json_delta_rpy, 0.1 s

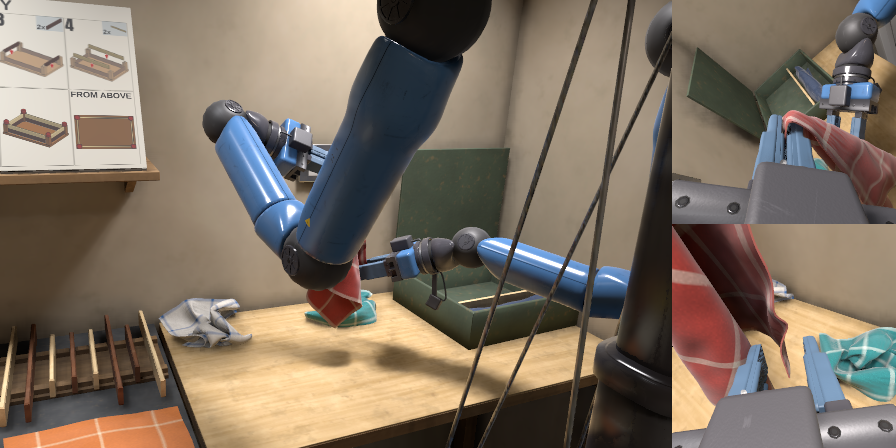R 495 30 168, 71 60 -37, 65 -76 0, 36. L 506 94 372, -9 -93 -36, -61 34 -72, 6. Base. Camera -424 577 549, 85 -45 -26, -45 -89 5

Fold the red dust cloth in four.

{"right": {"position": {"x": 0.2, "y": -0.2, "z": -0.4}, "grip": 0.21}, "left": {"grip": 0.00}}
